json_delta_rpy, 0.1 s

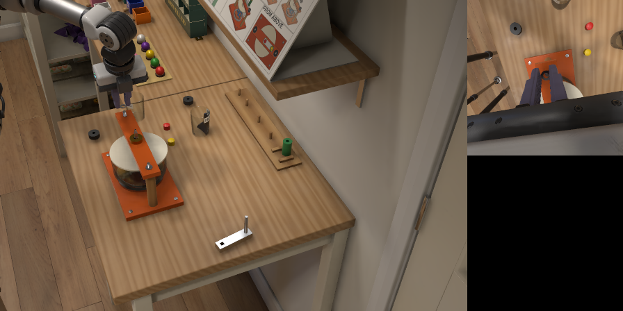R 564 110 169, 0 22 -98, 100 1 0, 14. Base. Camera 344 -1037 1028, 30 68 -67, 92 -40 2

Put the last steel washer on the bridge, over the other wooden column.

{"arm": {"position": {"x": -0.1, "y": -1.7, "z": -1.7}, "grip": 0.09}}
